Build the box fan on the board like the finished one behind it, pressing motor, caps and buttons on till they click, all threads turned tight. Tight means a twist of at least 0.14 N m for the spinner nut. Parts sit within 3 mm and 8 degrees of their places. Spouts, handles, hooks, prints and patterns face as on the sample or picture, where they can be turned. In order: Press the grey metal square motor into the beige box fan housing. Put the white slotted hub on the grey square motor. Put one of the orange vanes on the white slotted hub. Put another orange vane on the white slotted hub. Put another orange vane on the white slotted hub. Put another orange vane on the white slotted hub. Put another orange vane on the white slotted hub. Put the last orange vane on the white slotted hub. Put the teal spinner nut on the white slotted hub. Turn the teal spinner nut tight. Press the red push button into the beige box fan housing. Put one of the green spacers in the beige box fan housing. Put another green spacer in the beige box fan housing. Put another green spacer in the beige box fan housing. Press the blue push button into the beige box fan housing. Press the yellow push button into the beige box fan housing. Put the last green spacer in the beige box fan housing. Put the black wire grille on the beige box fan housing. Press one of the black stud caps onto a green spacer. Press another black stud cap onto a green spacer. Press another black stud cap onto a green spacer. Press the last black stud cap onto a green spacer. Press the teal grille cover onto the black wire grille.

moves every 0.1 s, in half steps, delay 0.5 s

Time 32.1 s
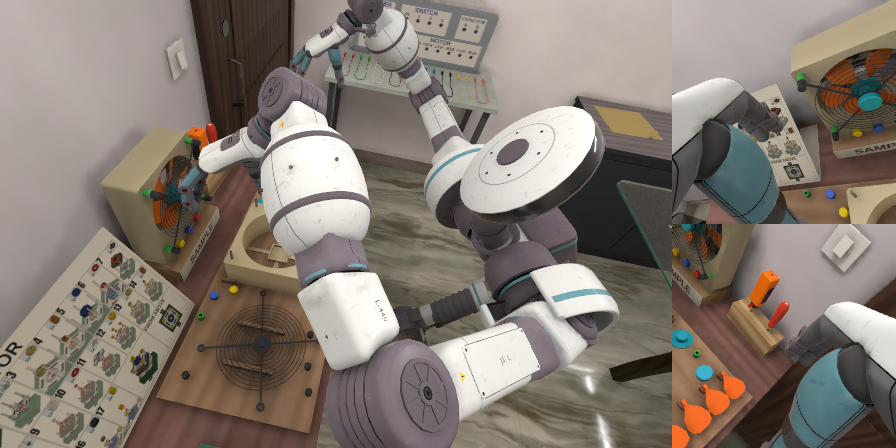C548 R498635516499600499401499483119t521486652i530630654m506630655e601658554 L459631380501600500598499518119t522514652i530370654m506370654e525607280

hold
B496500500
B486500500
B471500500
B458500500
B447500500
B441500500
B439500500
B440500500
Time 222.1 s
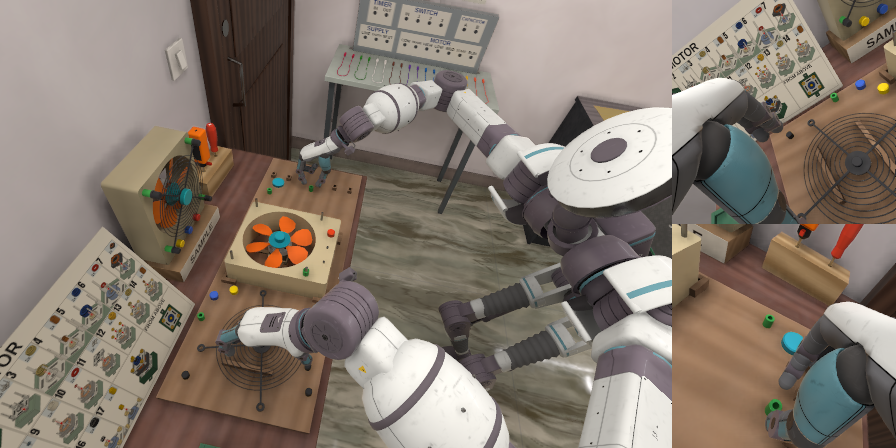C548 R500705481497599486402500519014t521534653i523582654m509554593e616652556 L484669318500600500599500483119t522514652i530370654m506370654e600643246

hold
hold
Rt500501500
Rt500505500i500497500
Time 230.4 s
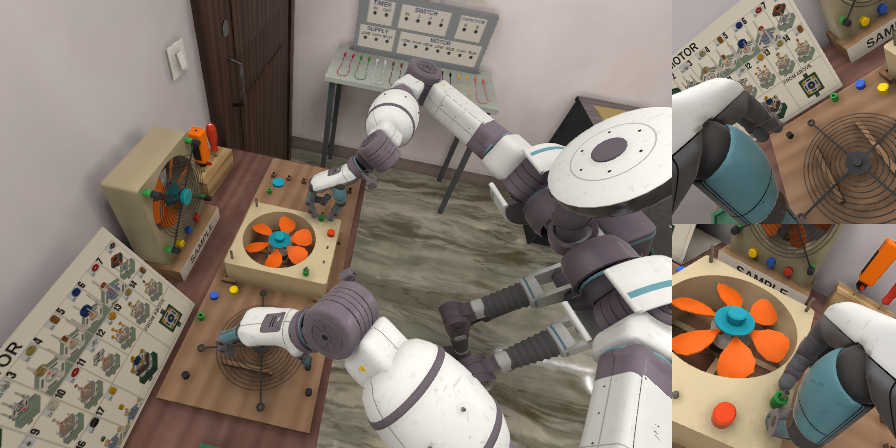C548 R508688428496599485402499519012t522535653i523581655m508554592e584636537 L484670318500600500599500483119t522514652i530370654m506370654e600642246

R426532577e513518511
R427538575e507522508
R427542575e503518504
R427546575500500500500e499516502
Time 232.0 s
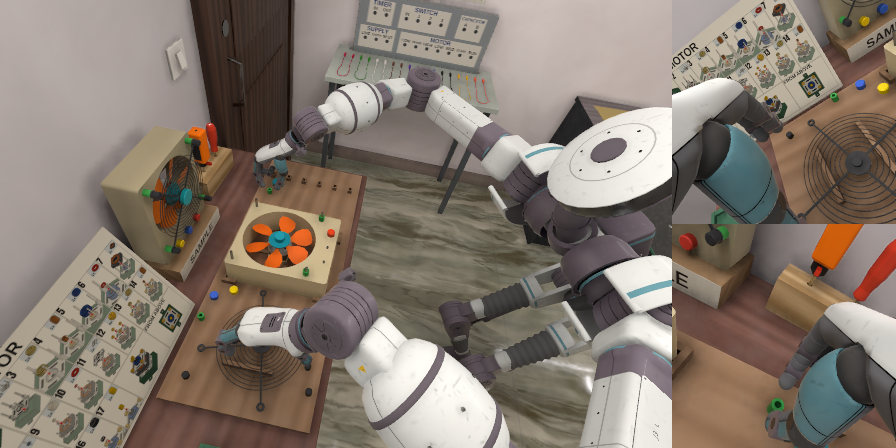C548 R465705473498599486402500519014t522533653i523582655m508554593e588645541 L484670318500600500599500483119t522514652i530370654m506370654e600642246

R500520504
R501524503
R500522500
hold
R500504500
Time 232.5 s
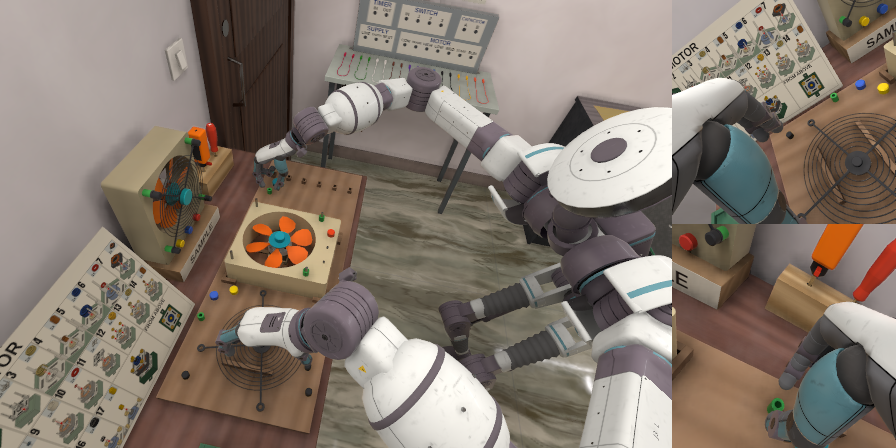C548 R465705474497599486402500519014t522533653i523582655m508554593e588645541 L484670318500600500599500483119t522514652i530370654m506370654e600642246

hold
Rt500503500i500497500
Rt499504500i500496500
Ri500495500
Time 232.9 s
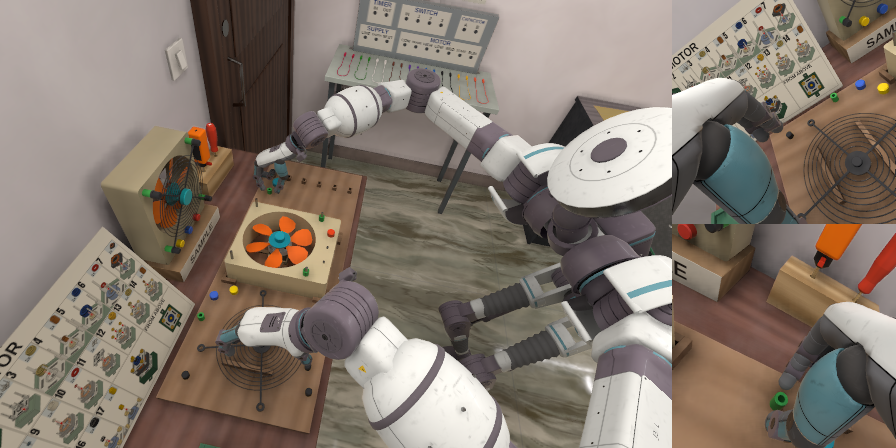C548 R465709474497599486402500519014t522533653i523582655m508554593e588647541 L484669318500600500599500483119t522514652i530370654m506370654e600642246

Rt500504500i501495500
Rt500503500i500495500
Rt500503500i500495500
Rt500503500i500495500
Rt500501500i500497500
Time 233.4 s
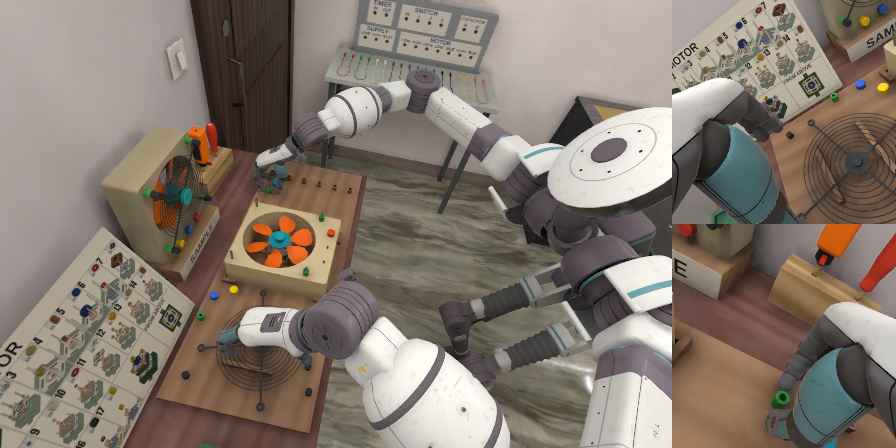C548 R465710474497599486402500519011t522536653i523580655m508554593e588647541 L484669318500600500599500483119t522514652i530370654m506370654e600642246

Rt501503499i501496498m500500499
Rt501508498i501492497m500500496
Rt501511497i502490496
Rt501511497m500500496
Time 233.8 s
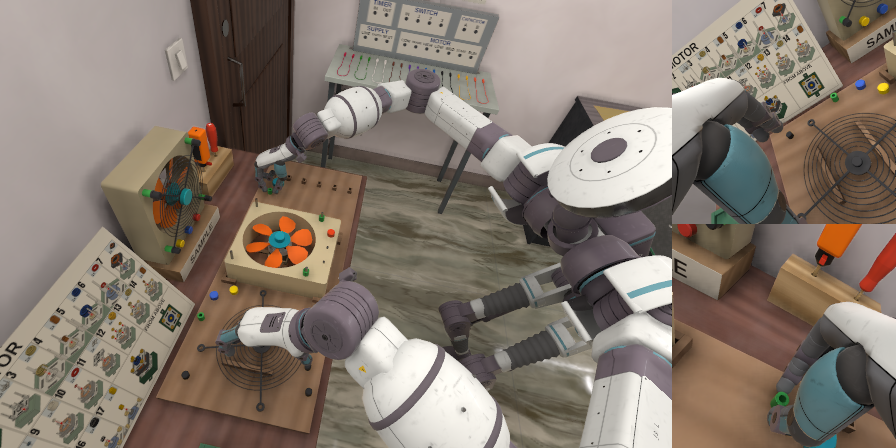C548 R465710474497599486402500519004t521539653i524574655m508554593e588647541 L484669317500600500599500483119t522514652i530370654m506370654e600642246

Rt502511497i502490497m500500496
Rm500500496
Rm500500496
Rm500500496
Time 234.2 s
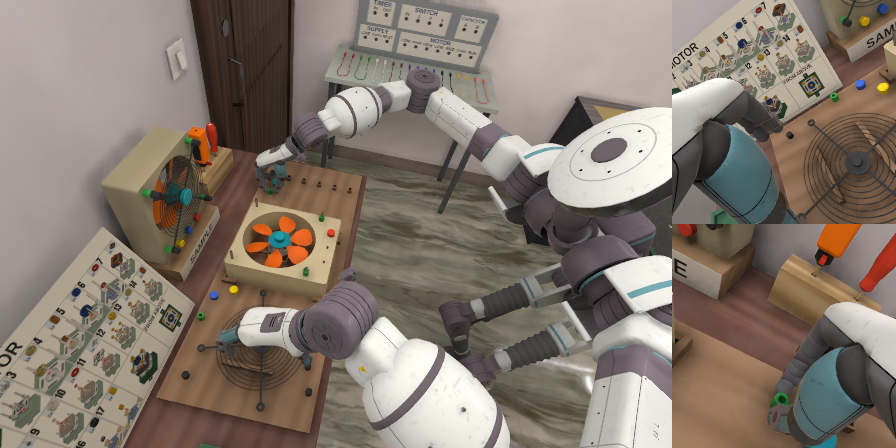C548 R465710474497599486402500519003t521540653i524572654m508554591e588647541 L484669317500600500599500483119t522514652i530370654m506370654e600642246

hold
R498488499t503510497m500500496
R499470497500498500500e500484500
R496448480500492500500
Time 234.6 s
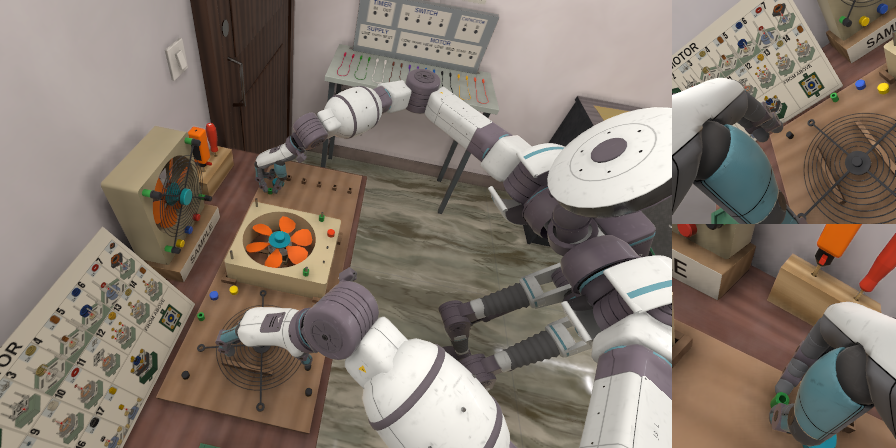C548 R465710474497599486402500519001t520541653i525571654m509554586e588647541 L484669317500600500599500483119t522514652i530370654m506370654e600642246

R493430456500482500500m500501498
R488424434500474500500
R488426425501470498500
R486430420500468500500e461470465
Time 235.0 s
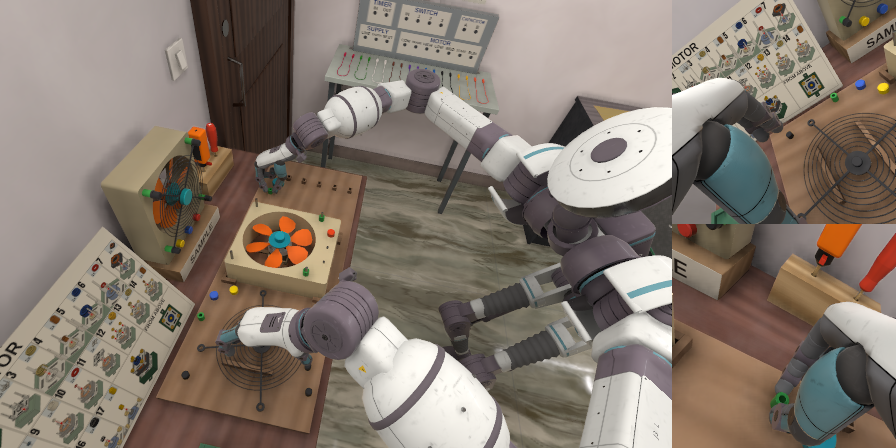C548 R465709474497599486402500519001t520541652i525571654m509555582e588647541 L484670318500600500599500483119t522514652i530370654m506370654e600642246

R485434419500468500500e461470462
R486442420500472500500e458476459
R486454424498476499500t504510498e461482461
R488474438498482499500e468488466
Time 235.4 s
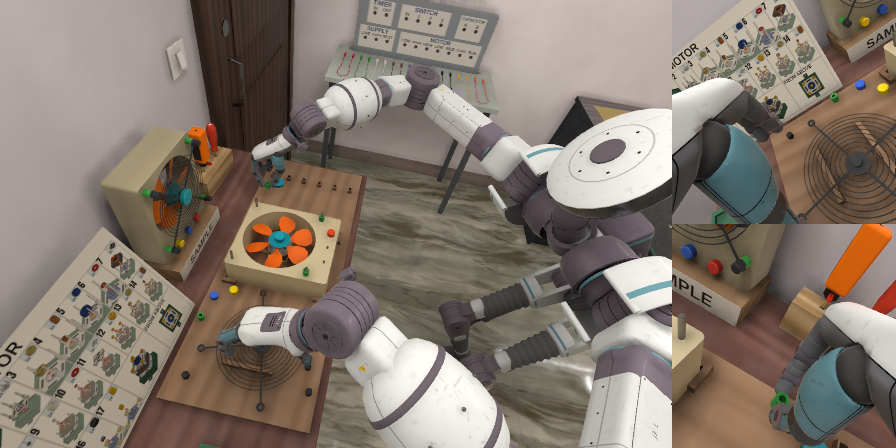C548 R464696466499599486400500508001t520541652i525571654m509555579e584642539 L484669318500600500599500483119t522514652i530370654m506370654e600643246

R494496463500490500500
R498512486500496500500
R500506496
hold
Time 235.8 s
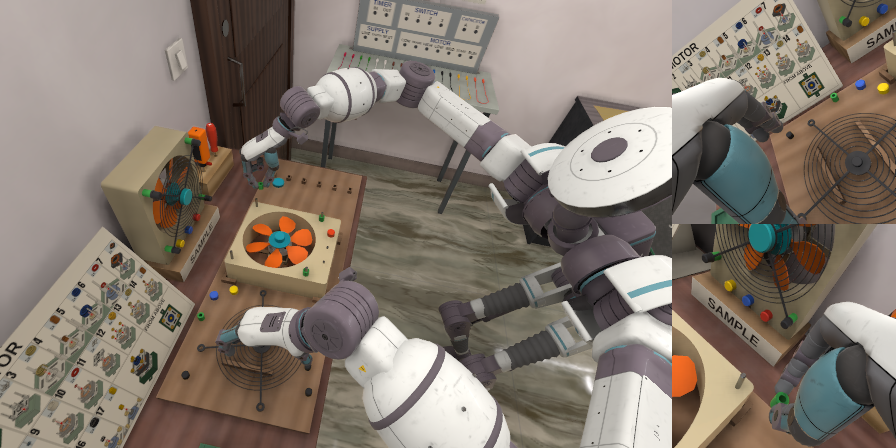C548 R461682448502599487401500485001t521541652i525571654m509556578e576636530 L484669318500600500599500483119t522514652i530370654m506370654e600642246

R500502500
hold
hold
hold
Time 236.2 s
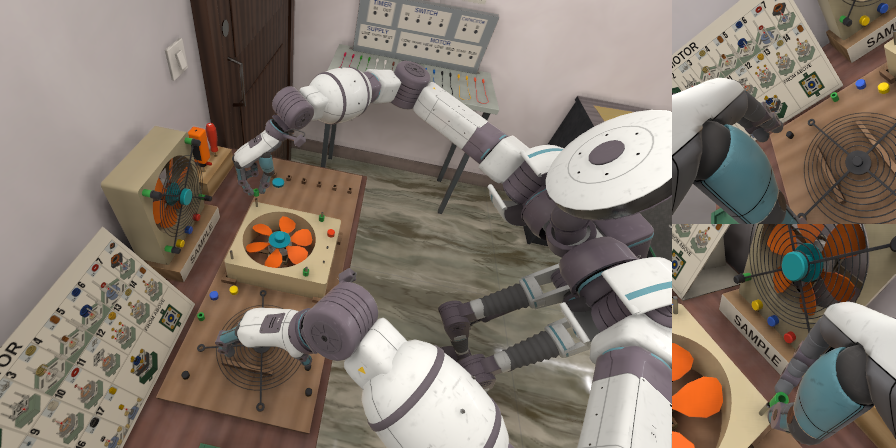C548 R459679439504599487403501476002t521541653i525571655m509556578e571635525 L484670317500600500599500483119t522514652i530370654m506370654e600643246

hold
R499500502
hold
hold
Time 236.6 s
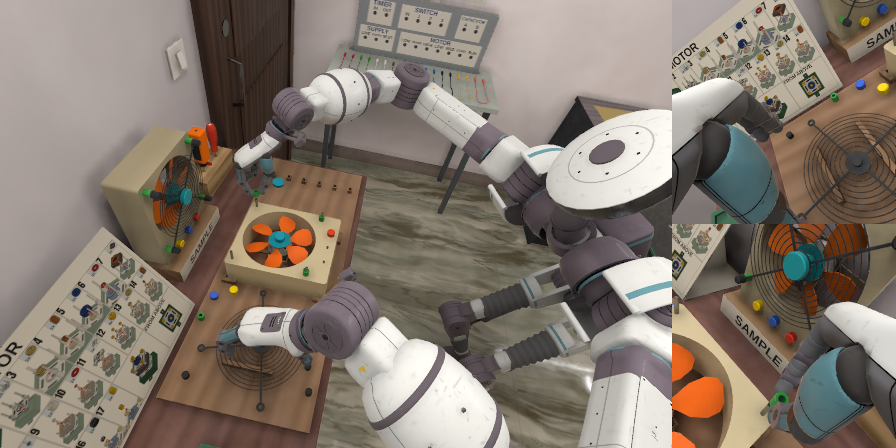C548 R459680439504599487403500476002t521541653i525571655m509556578e571635525 L484669317500600500599500483119t522514652i530370654m506370654e600643246

hold
R501502498
R500504496
R501504494
R499504493503500499500
R500506496
R499508497t504511497i500491497
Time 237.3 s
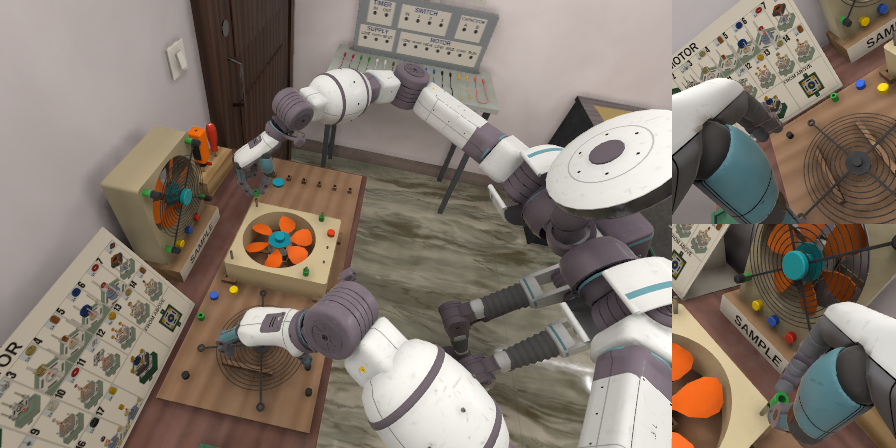C548 R459680439504599487403500476002t521541653i525571655m509556578e571635525 L484669318500600500599500483119t522514652i530370654m506370654e600643246

R500510500
R500510500
R500512500
R500512500
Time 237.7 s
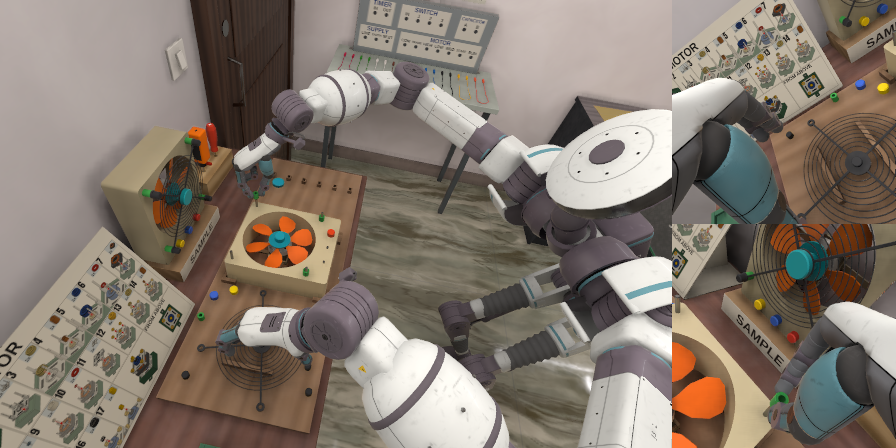C548 R459681438504599488403501476002t521541653i525571655m509556578e570635525 L484669318500600500599500483119t522514652i530370654m506370654e600643246

R499512502
R499512502
R500512500
R500512500
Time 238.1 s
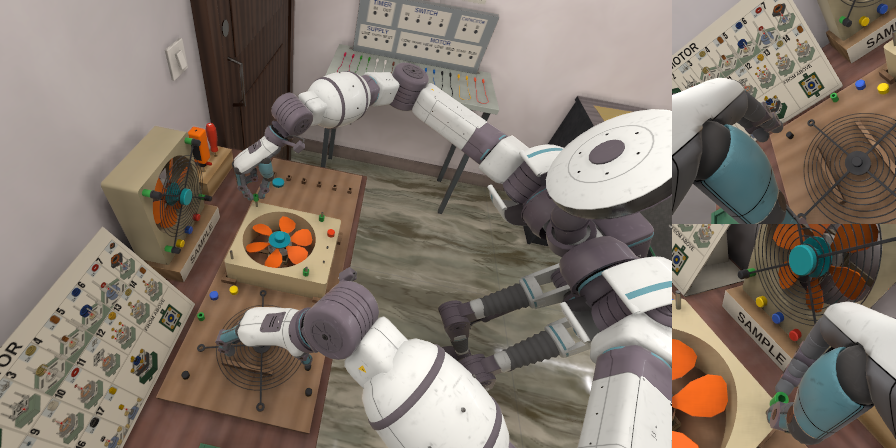C548 R459683438504599488403501476002t523541653i524572654m509556578e570636525 L484669318500600500599500483119t522514652i530370654m506370654e600643246

R500512500
R500512500
R500512500
R500512500
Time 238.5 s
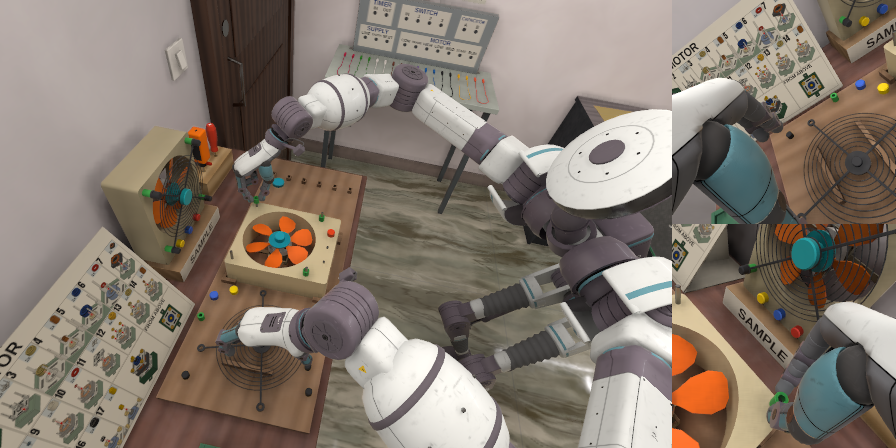C548 R459685438504599488403501476002t523541653i524572654m509556578e570637525 L484669318500600500599500483119t522514652i530370654m506370654e600643246

R500510500
R500508500
hold
hold
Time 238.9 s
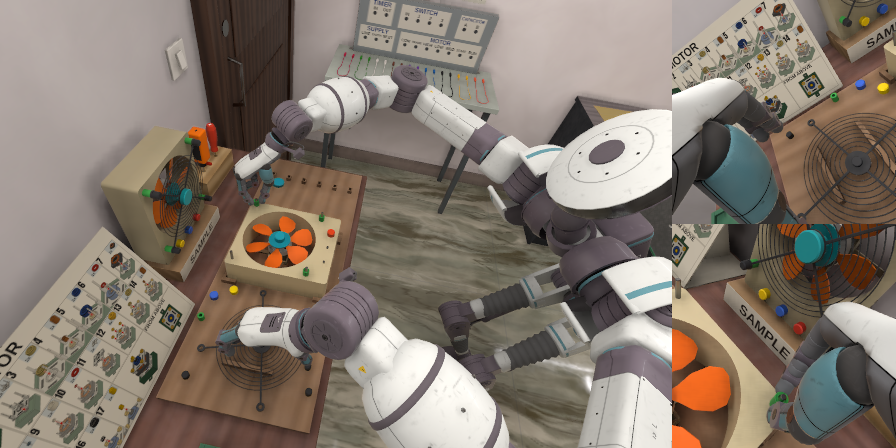C548 R459688438504599488403501476002t523541653i524572654m509556578e570638525 L484669317500600500599500483119t522514652i530370654m506370654e600643246

Rt501510497i501492497
Rt501504499i501496499
Rt500499500i500501500
hold
hold
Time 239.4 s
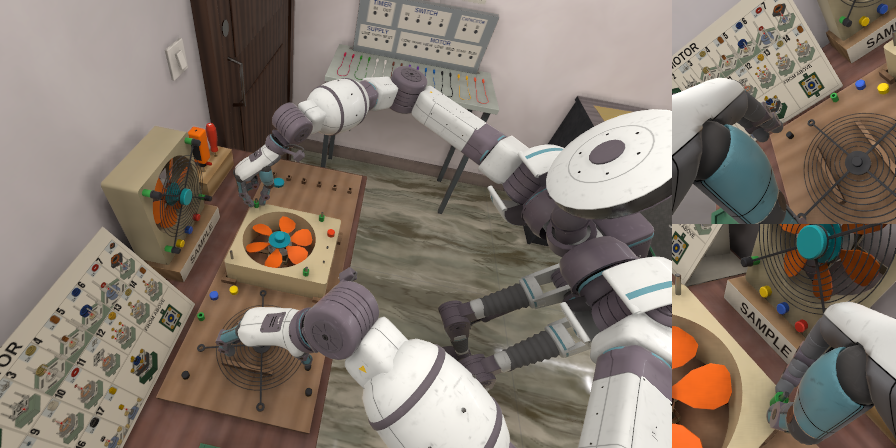C548 R459689438504599488403501476002t523541653i524572654m509556578e570639525 L484669317500600500599500483119t522514652i530370654m506370654e600643246

Rt501499500i500501500
Rt500498500i499502500
Rt500494500i499508500m500500502
Rt499494500i498510500
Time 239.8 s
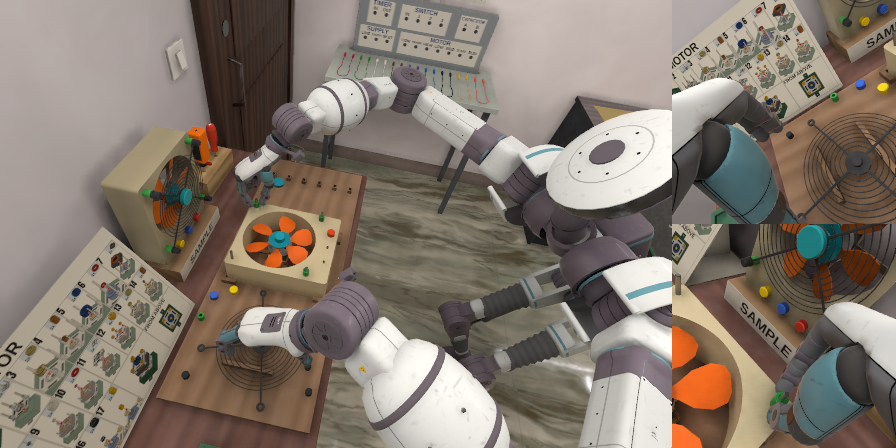C548 R459690438504599488403501476004t522540653i524573655m509556578e570639525 L484669317500600500599500483119t522514652i530370654m506370654e600643246

Rt499497500i498510500m500499509
Ri499504500m500499505
Ri500499500m500499509
Rm500500507
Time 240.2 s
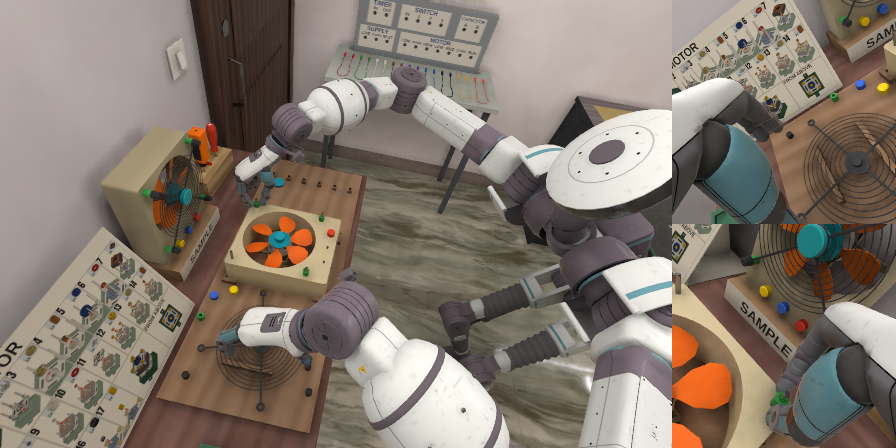C548 R459690438504599488403501476006t523538653i524574654m509556578e570639525 L484669317500600500599500483119t522514652i530370654m506370654e600643246

Rt499500500
hold
Rm500500502
Rm500500501 Li499500500m500503500
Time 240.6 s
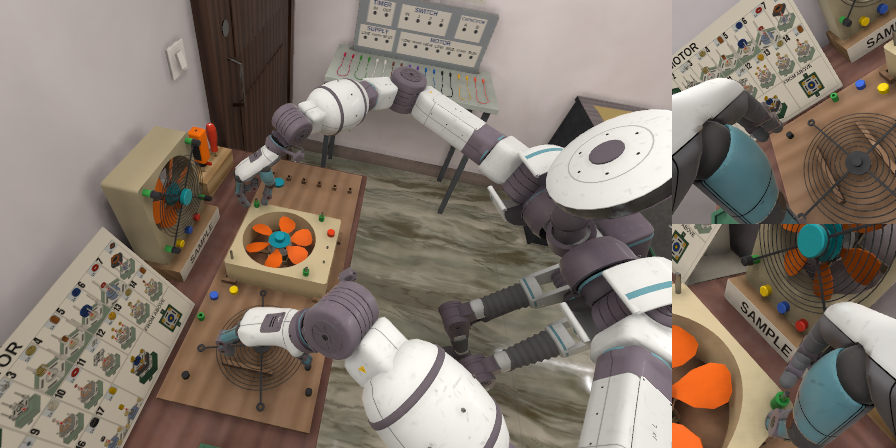C548 R459690438504599488403501476014t522534653i523584654m509554585e570639525 L484669317500600500599500483119t522514652i530370654m506370654e600643246

Li497500500m500524497
Rt499500501 Li494500500m501557479
Li493500499m502567451
Lm502547446
Lm502519462
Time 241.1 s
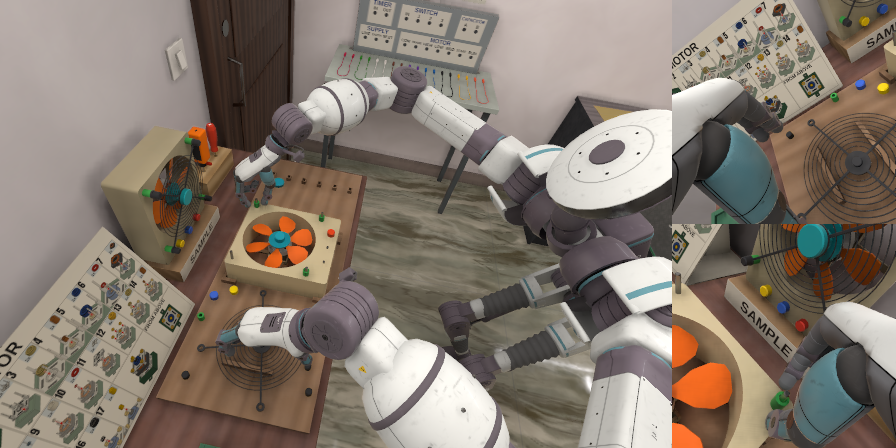C548 R459690438504599488403501476013t522534653i523582654m509554593e570639525 L484669317500600500599500483119t522514652i530370654m506370654e600643246

hold
Lm500501494
Lt500499500i500501500
R500488500t499499499e503486499 L495504506t500496501i500504500m500500499
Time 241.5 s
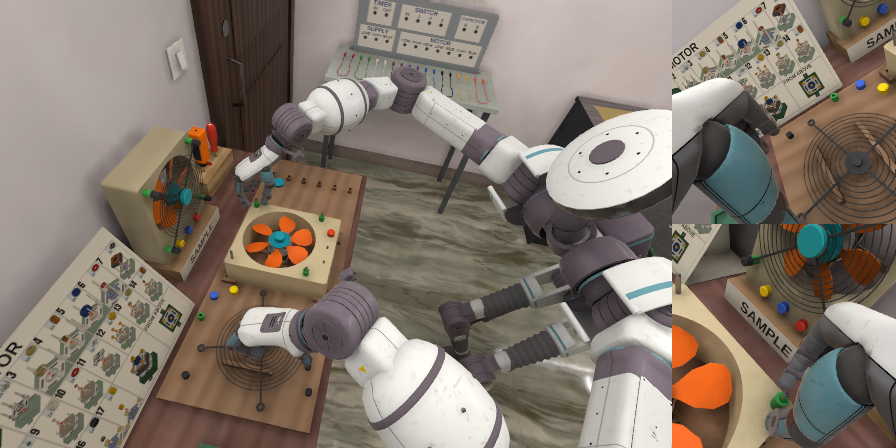C548 R459690438504599488403501476012t521535654i523582654m509554593e570639525 L484669317500600500599500483089t522514652i523373654m507437620e600643246

R500466500e503482499 L485510517t500493501i500507500
R515448514500504500500e516484513 L474516530503500499500t500491501i499506499
R538448537502508501500t501500500e532488529 L466522541t499490501i499507499
R559456556504512502500e556492550 L459528551503500499500t500490500i500507499
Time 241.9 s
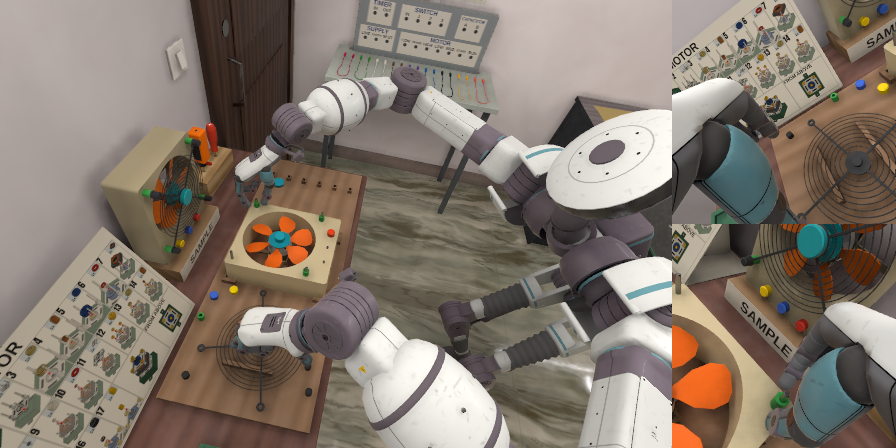C548 R459690438504599488403501476012t521535654i523582654m509554593e570639525 L484669317500600500599500483083t522514652i522375654m508446593e600643246

R572466567504514500500e567496558 L455526558504500502500t500489500i500509500
R578478572504516500500e570504557 L454530557504500500500t500489500i500510500
R577482570506518501500e570506553 L452532556504500500500t500490500i500510500
R577486570507518499500 L452536556504500500500t500489500i500511500
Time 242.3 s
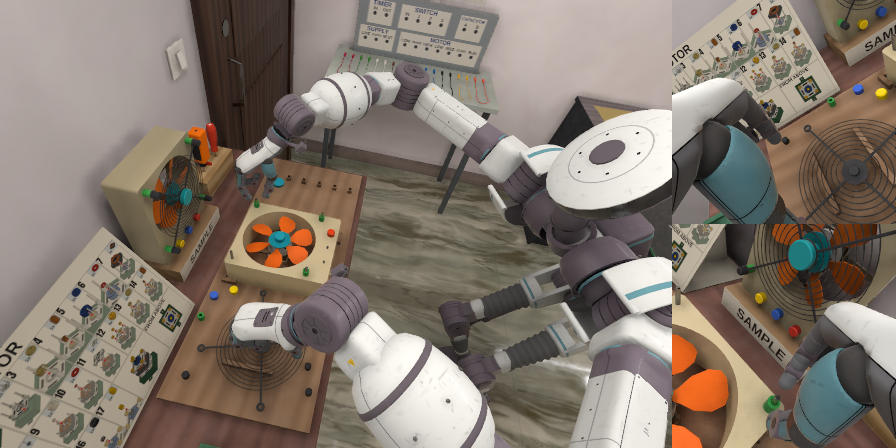C548 R462682440504599488402501478013t521534653i523582654m509554593e571636526 L480672322501600502599499483069t522505653i522385655m508446593e597643248

R577484570505518498500 L452532556504500500500t500490500i500511500
R578486572505518498500e571534546 L454532557504500500500t500490500i501511500
R580486573507520499500 L454534557504500502500t500491500i501505500
R580488573507520499500 L454534556504500502500t500490500i501506500
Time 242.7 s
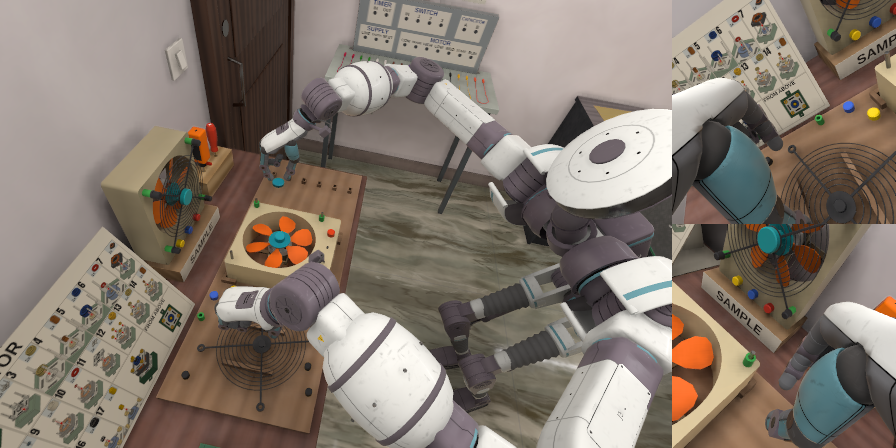C548 R477676454501600490401500489013t522534653i523582654m509554593e585636538 L470678334502600504598499483050t521492653i521396655m508446593e587646257

R579488571505518498500 L454534556506500501500t500499500i500502500e467514553
R573490565506514496500 L454536556t501488498i502517497m500500498e468512555
R566490560505512498500 L453536555504498502500t500499500i500502500m500499500e469516558
R550494547504510497500 L455540554504500500500t500497500m500500501e471520559
